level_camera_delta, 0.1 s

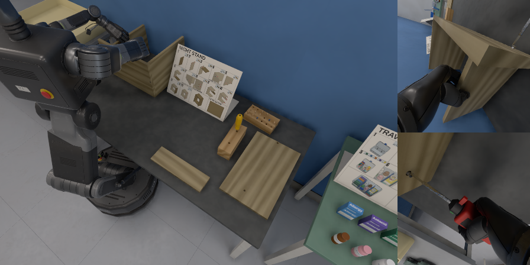R -674 957 1078, -78 26 57, 23 96 -12, 0, tips 15 34 119, 19 47 118, 5 42 118, -12 50 121, -30 68 109. L -474 867 1293, 30 86 42, -74 -8 67, 9, tips 15 -35 124, 21 -60 125, 3 -58 126, -13 -56 122, -28 -56 109. Base. Camera 1050, 0 83 56, 100 0 0

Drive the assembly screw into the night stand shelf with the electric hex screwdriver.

R503500501500499499500t505538480i501491496m500499501r500500500l503497500 L497500497499500501491t506451467i498528486m502516492r501507497l500500500 B500500500
